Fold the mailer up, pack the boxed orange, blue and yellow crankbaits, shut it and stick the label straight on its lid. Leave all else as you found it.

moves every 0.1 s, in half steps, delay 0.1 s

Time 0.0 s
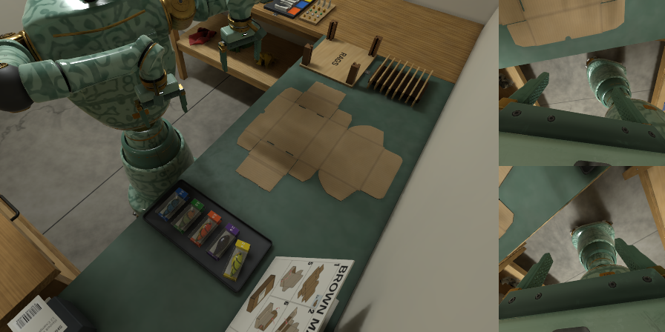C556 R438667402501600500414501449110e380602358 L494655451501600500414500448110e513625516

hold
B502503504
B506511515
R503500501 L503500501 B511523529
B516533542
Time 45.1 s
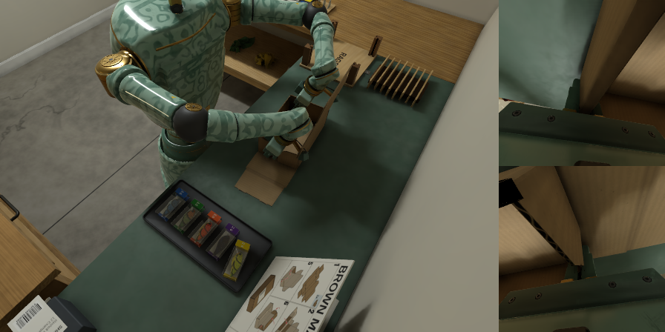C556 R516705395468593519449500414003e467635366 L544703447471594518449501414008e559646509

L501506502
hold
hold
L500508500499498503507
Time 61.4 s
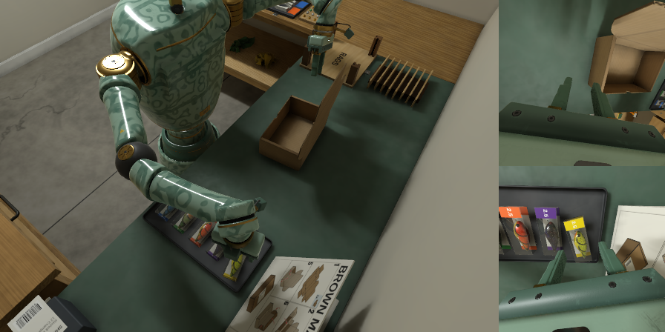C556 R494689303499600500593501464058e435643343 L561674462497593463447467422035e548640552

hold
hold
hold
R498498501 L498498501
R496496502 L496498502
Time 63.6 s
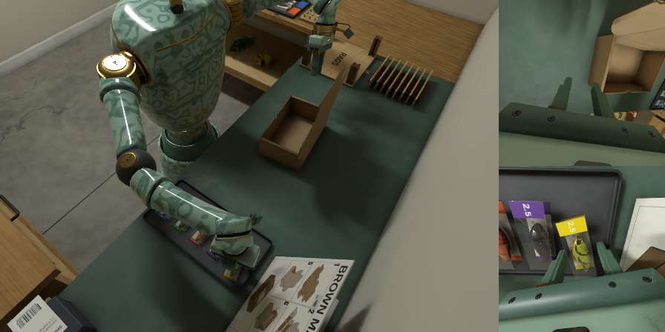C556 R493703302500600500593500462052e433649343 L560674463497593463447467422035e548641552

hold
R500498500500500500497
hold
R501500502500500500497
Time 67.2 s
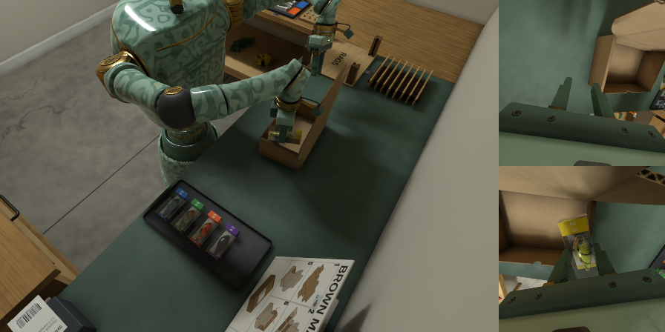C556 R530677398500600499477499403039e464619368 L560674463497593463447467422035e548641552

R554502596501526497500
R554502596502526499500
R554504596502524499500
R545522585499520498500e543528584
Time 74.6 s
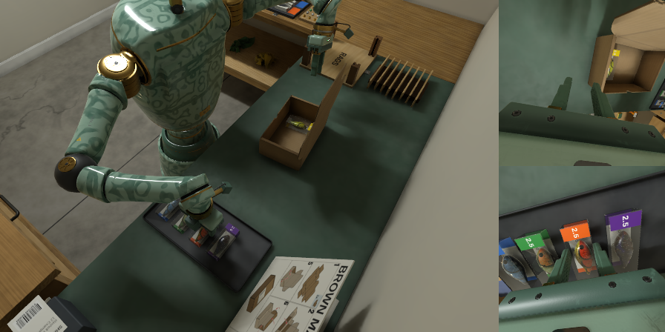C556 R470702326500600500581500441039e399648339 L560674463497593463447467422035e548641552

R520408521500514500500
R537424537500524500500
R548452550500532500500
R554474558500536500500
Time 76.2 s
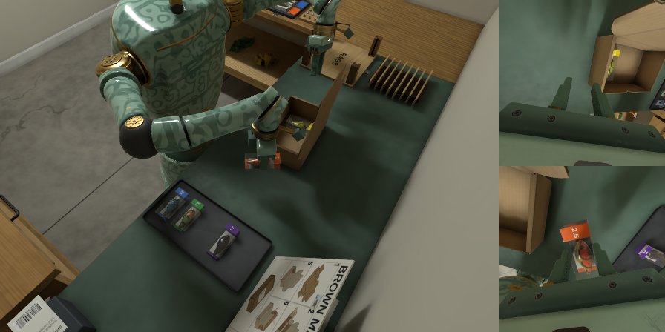C556 R514677372500600499497499400039e448624351 L560674463497593463447467422035e548640552

R559498589501534497500
R556502593502530499500
R552504593500528500500
R553506594499528498500
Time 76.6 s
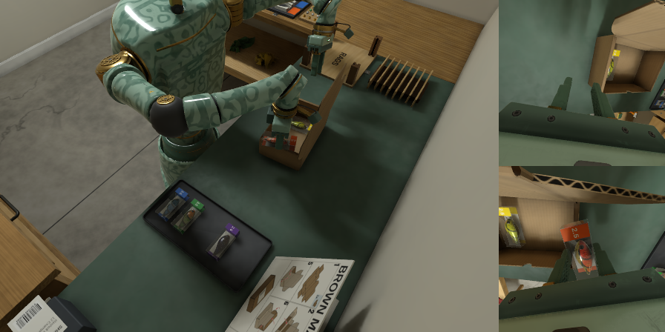C556 R527677391499600500473500404039e463621365 L560674463497593463447467422035e548640552

R553504594501528497500
R550510589501526497500
R537538569501520497500
R525568544500512500500
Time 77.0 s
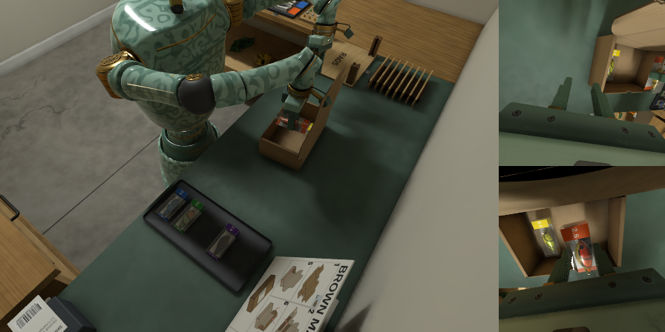C556 R538679411500600500454500411039e474622380 L560674463497593463447467422035e548640552

R510588520500506500500
R503592505
R497580499
R497560499
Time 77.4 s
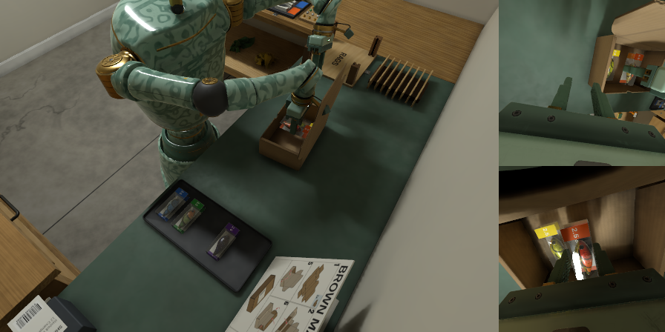C556 R541698415499600499450499413039e477633383 L560674463497593463447467422035e548641552

R497532499
hold
hold
R500500500502500499517
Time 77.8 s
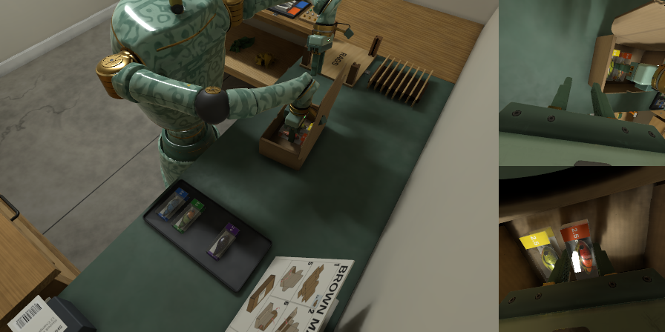C556 R541704415500600500450500413039e477636382 L560674463497593462447467422035e548640552

hold
hold
hold
R500474500
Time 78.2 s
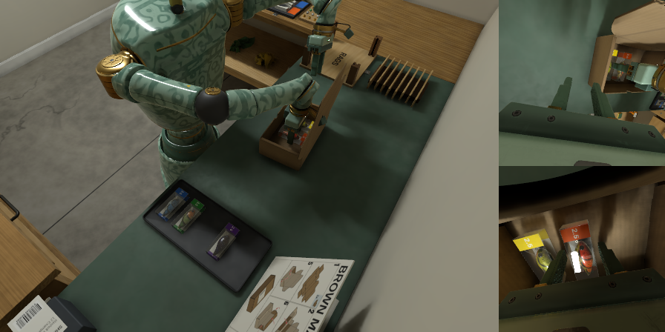C556 R541704415500600500450500413056e477636382 L560674463497593463447467422035e548641552

R499432498
R497402499
R496392497498498501500
R485412479498490501500
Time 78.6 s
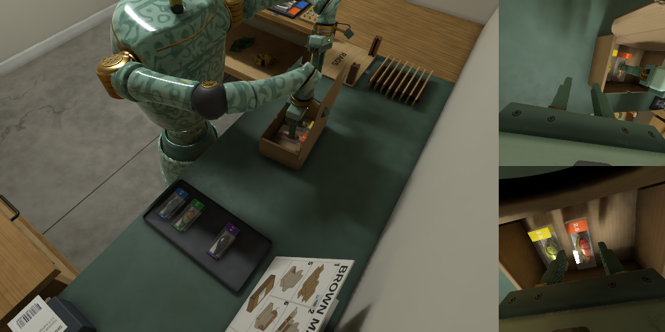C556 R541689414500600500450500413056e476625382 L560674463497593463447467422035e548640552

R468444447500478500500
R455472422500470500500
R448490412501464502500
R447496410501462502500
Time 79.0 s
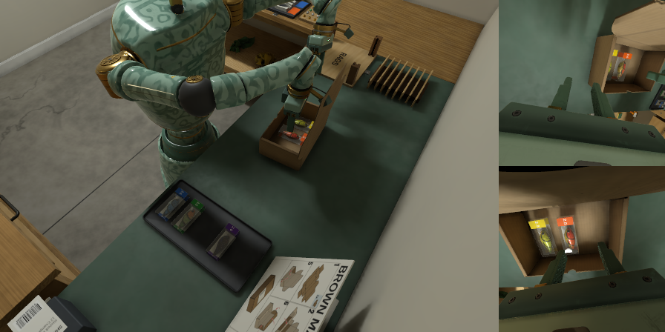C556 R534678402501600500466500406056e466622369 L560674462497593462447467422035e548641552

R446498408501464502500
R443500410500464500500
R439502416498462501500
R432504425499462503500
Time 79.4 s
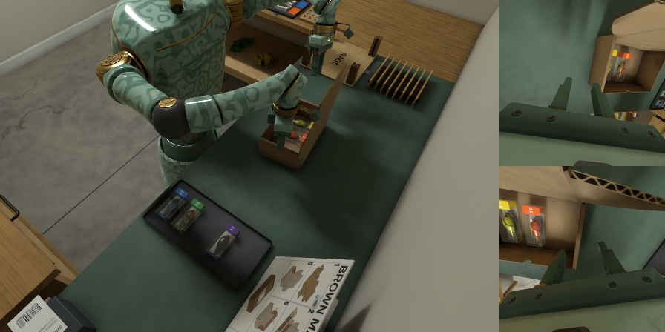C556 R522677383501600500493500400056e452625354 L560674463497593462447467422035e548641552

R425506433501464502500
R416510442501464502500
R407514451498464501500
R404516457498464501500
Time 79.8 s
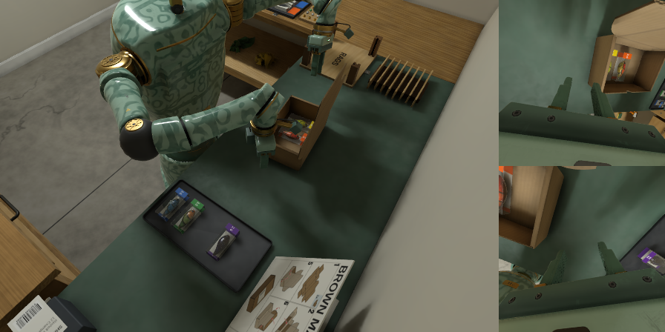C556 R505679369501600500520500402056e434630344 L560674463497593462447467422035e548641552

R401518461501464502500
R400518463501464502500
R399518464501464502500
R400518466501466502500
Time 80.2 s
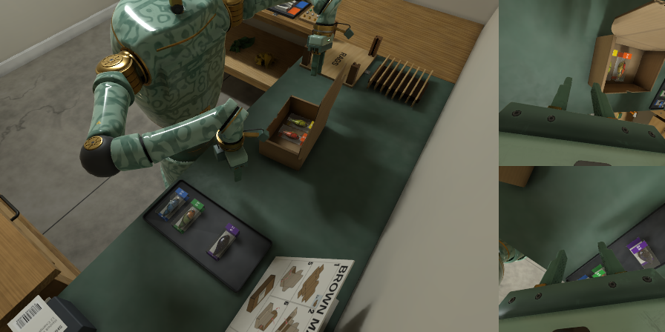C556 R484682360501600500546499411056e412635338 L560674463497593462447467422035e548641552

R400518466501466502500
R399518464499464503500
R400518463499464503500
R400516463501466502500
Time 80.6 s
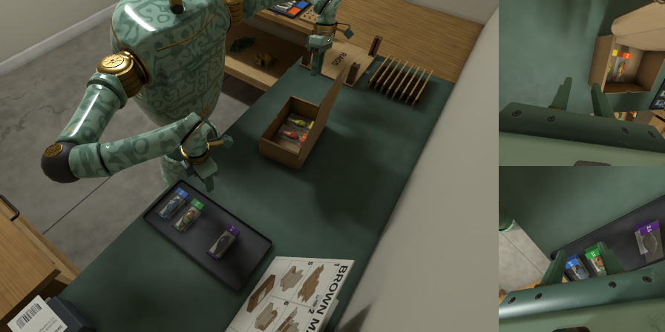C556 R463686352501600500567499426056e389639340 L560674463497593462447467422035e548641552

R401516465500466500500
R421514473500472500500
R462506488
hold
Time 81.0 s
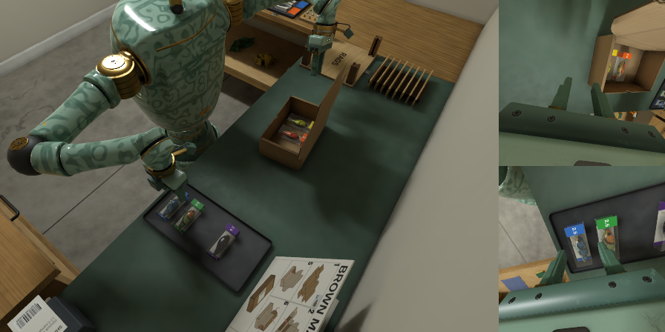C556 R445689346501600500582499443056e372640346 L560674463497593462447467422035e548640552

hold
hold
R495532498500502500500
R492562497500506500500
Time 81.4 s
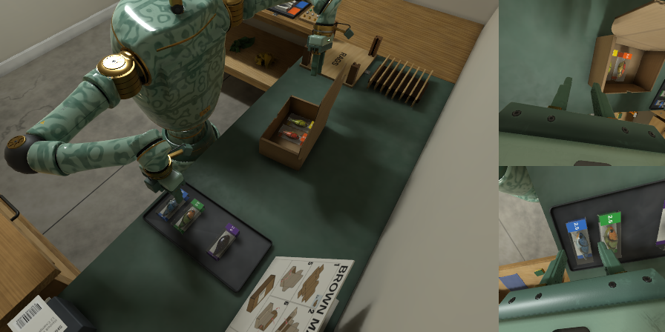C556 R445690346501600500582499442056e372641346 L560674463497593463447467422035e548640552

R495568498
R498556501
R498532501
hold
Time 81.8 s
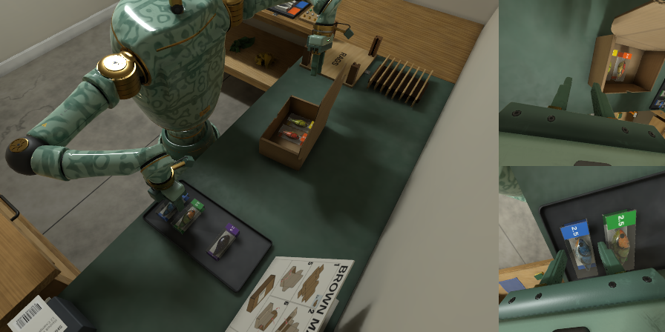C556 R444703345500600500580500440056e371643347 L560674463497593463447467422035e548641552

hold
hold
R500498500500500500497
hold
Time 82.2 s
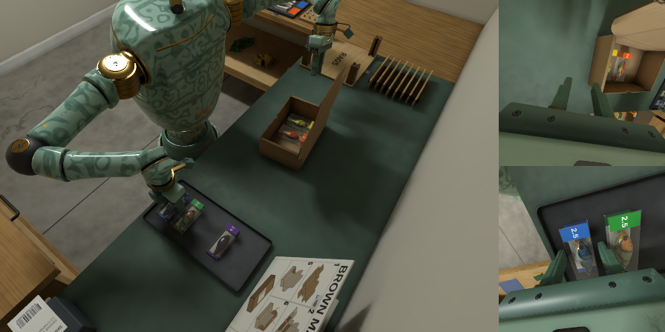C556 R444704345500600500580500440053e371643347 L560674463497593463447467422035e548640552

R501500502500500500497
hold
R498500501500500500497
hold
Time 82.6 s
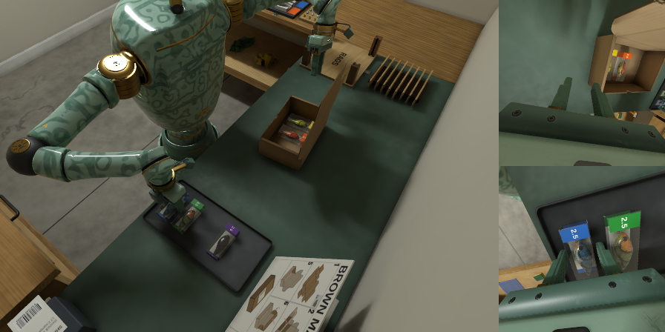C556 R444704345500600500580500440047e371643347 L560674463497593463447467422035e548641552

R500498500500500500497
R500498500
R500498500500500500497
hold
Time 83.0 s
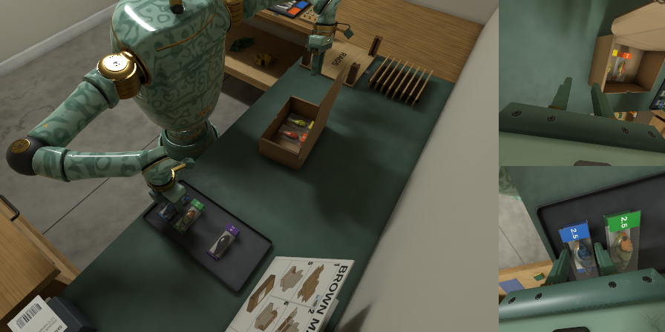C556 R444704345500600500580500440041e372643347 L560674463497593463447467422035e548641552

R498500501500500500497
hold
R498500501500500500497
hold
R500474500
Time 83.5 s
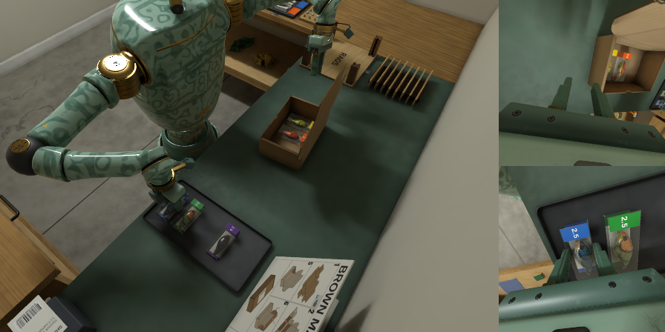C556 R444704345500600500580500440039e371643347 L560674463497593463447467422035e548640552

R503430501500500500497
R517406507500508500500
R543414518500518500500
R569438525500528500500
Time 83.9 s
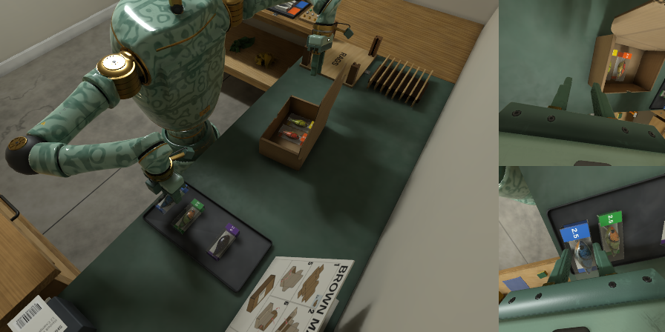C556 R448687347501600500576499436039e376641344 L560674463497593463447467422035e548640552

R586464532501534502500
R592482536501536502500
R594488535498538501500e600480480
R592488536499538498500
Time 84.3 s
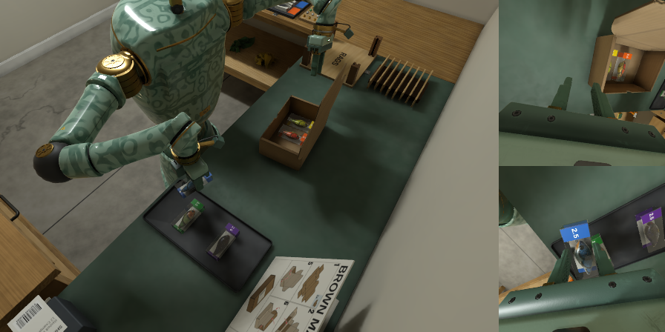C556 R468682354500600500557500418039e398638339 L560674463497593463447467422035e548641552

R592486536499538498500
R594488535500538500500
R594488535500538500500
R594488535499538498500
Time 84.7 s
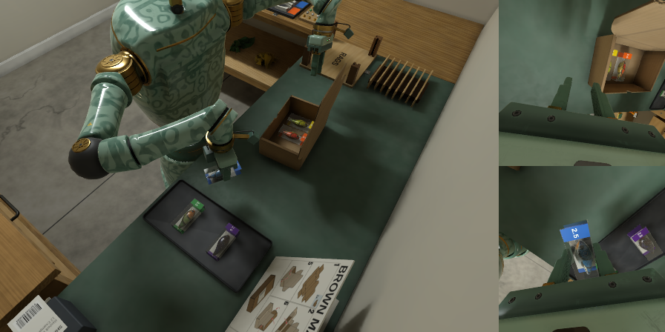C556 R488679362499600500532500405039e420632340 L560674463497593463447467422035e548641552

R593488538499540498500
R592488539501538497500
R589490542501538497500
R581494548499538498500
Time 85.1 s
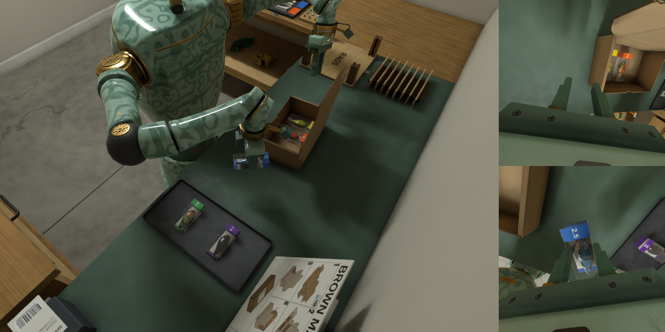C556 R508677370499600500503500400039e440627347 L560674463497593463447467422035e548641552

R574496557499538498500
R568498566498538496500
R561502575499538498500
R557506581501538497500 L488504486509500500500
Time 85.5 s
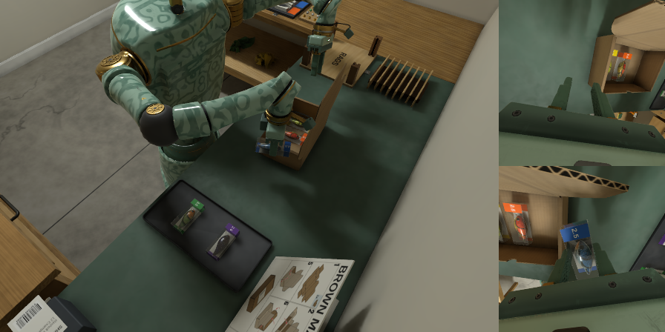C556 R523677384499600499475499403039e456623358 L560674463497593463447467422035e548641552

R553508585501540497500 L469512462524498499500
R544526572501534497500 L457516441535496498500
R531554552501524497500 L452516437538496499500
R516580532501514497500 L455526442535496498500
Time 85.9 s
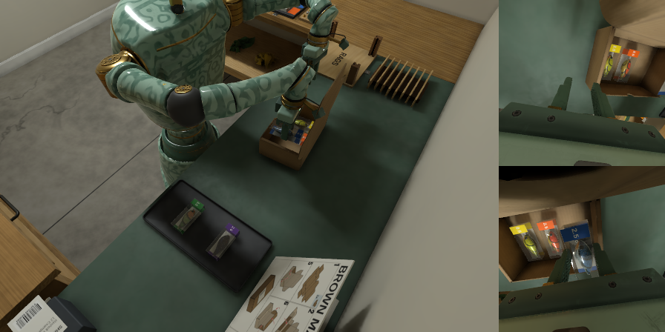C556 R532683400500600500452500412039e467624369 L553677452498599484448485416035e556637532

R507594514 L461546450530496498500
R502590504 L471572465521496498500
R499572498 L486594485
R498546501 L496580497
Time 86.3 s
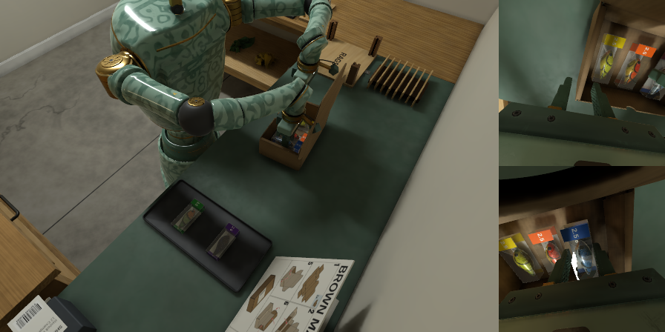C556 R533701401500600500450500413039e469635369 L547692444500600501451500413035e559640515

R498520501500500500500 L499540503
hold
R497500499
hold
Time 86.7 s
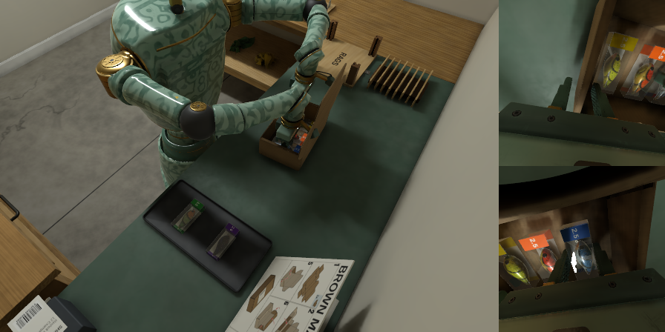C556 R533704401500600500450500413039e469636369 L546697444500600500450500413035e559644516

R498500501500500500507 L500500500500500500465
hold
L498498501
hold
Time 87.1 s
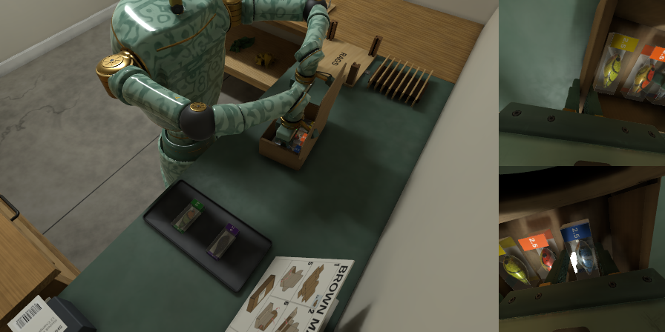C556 R533704401500600500450500413046e469636369 L547697444500600500450500413009e559644516

hold
hold
R500474500501500497500
R500430500504500494500
R499398498504500491500 L498500501
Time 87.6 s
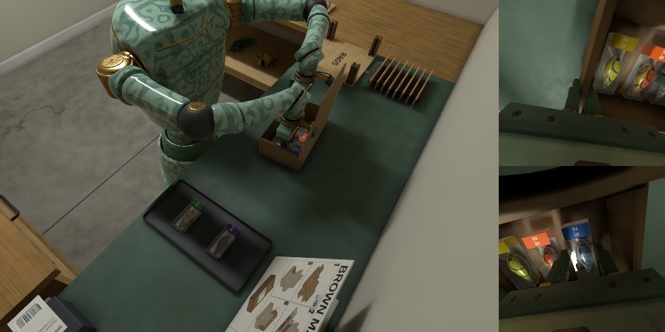C556 R533697401502600501450502413046e468633368 L547697444500600500450500413009e559643516

R496390493505500488500 L498502501
R491412469511500490500 L498504501
R482448435518500491500
R478476408522498491500 L499504498
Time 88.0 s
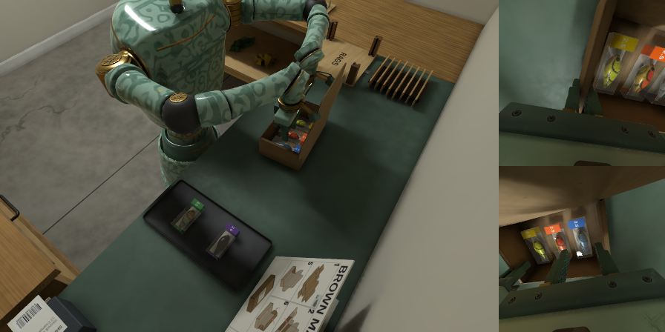C556 R531679394511599509451513414046e459625360 L547697444500600500451500413009e559644516

R476488400522498491500
R476488400522500491500
R476488400522500491500
R483490401520500492500
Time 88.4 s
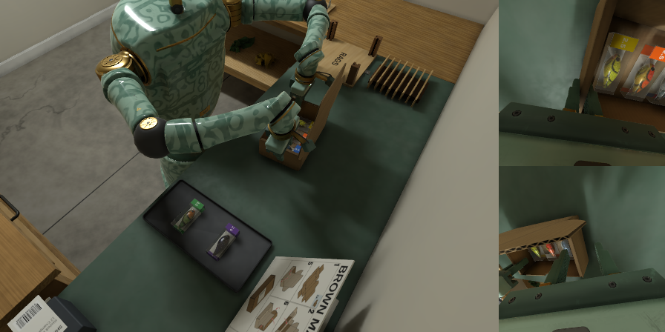C556 R526676372518595526453531417046e445631348 L547697444500600500450500413009e559643516

R495490402520500492500
R523490423515500494500
R560494460508500498500
R565498509501500497500
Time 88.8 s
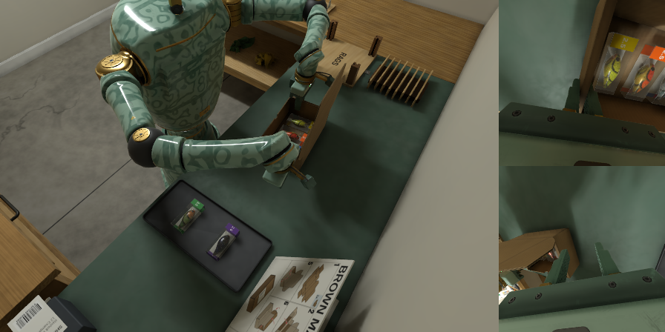C556 R531674356521590537455543422046e449635351 L546697444500600500450500413009e559644516

R534502550495500496500
R494502564492500488500
R463504559489500479500
R458508558485500474500
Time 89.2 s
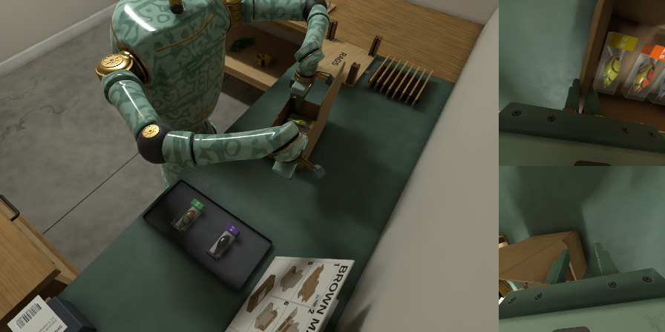C556 R531675366530590532459543420045e444636347 L547697444500600501452501412009e559643516

R467504555479500472500
R483498554476502472500
R496496549474504475500
R510492546470506481500
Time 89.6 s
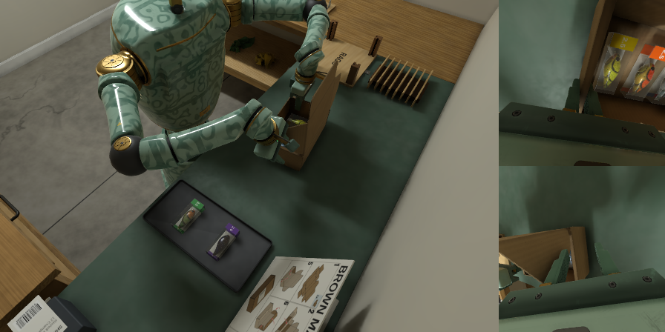C556 R527675377548586515465535413046e434636343 L547697444500600500450500413009e559644516

R524486546469508487500
R542484543470510493500
R564484537476510501500
R574490525485508506500
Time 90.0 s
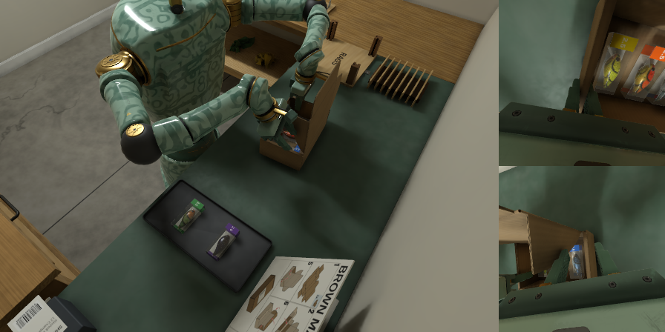C556 R536672385553585493460518410045e447629350 L547697444500600500451500413009e559644516

R571496511491506505500
R551500499
R523500497498500501500
R505500497
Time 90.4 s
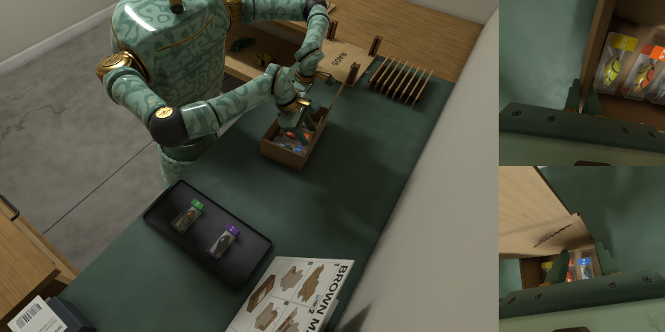C556 R547672387550586488457513410046e456628357 L547697444500600500451500413009e559643515

hold
hold
R464496521500502500489
R424496541501502502500
R408502540500502509500
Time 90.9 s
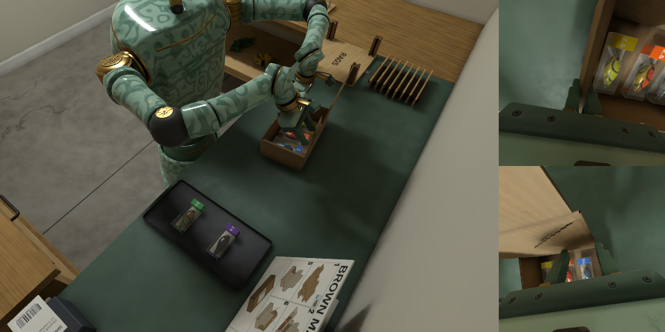C556 R542671390551585488457513411035e453626355 L547697444500600500451500413009e559643516

R410516530501504520500
R421526518502504530500
R433536505502506535500
R445552499502506535500
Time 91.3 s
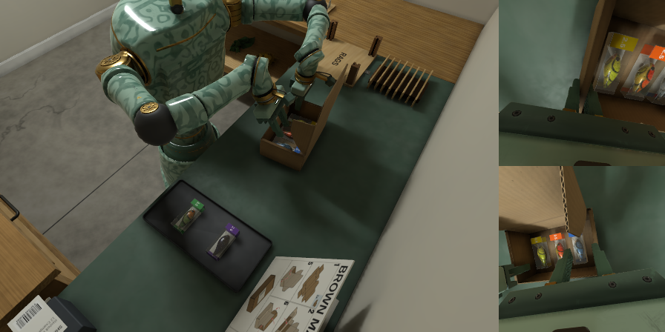C556 R524675395537592488453507412035e450621354 L547697444500600500451500413009e559644515

R456568498503504532500
R475586499506502524500
R489592501506502515500
R498560501504500507500
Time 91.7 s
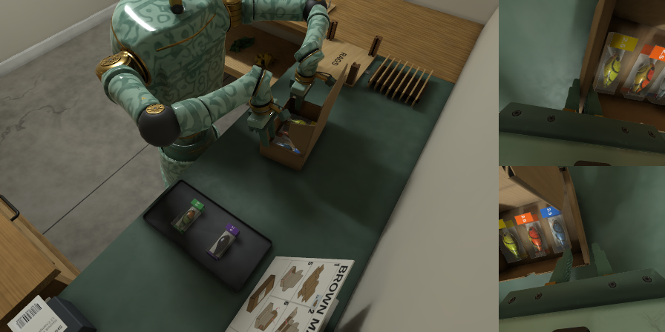C556 R517691395517598490450500413035e453629354 L547697444500600500451500413009e559643515

R498520501
hold
hold
R500498500500500500465 L498504501498502501521
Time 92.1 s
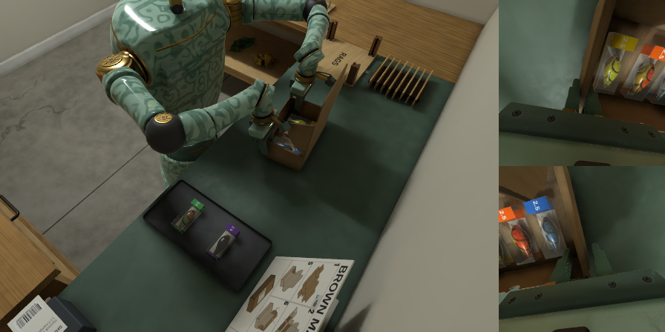C556 R517697395515598491450500413035e453630354 L547697444500600500451500413009e559643515

hold
hold
L498498501500500500500
L498498501
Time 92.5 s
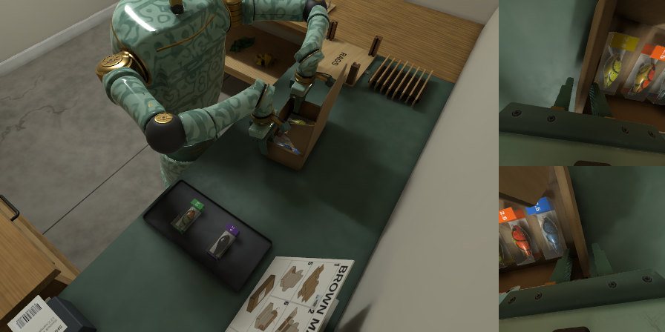C556 R517696395515598491450500413033e453630354 L547698444500600500450499413030e559644516

hold
hold
hold
L500492500
L500454500493500499500
